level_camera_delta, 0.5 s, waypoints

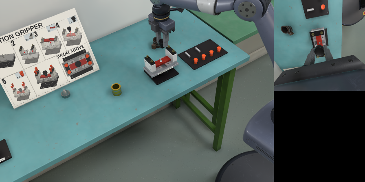R 33 853 1068, 0 100 0, 61 0 -79, 30. Base. Camera 1030, -6 73 68, 100 9 0

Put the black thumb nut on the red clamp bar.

R489545495499489501470 B500500500
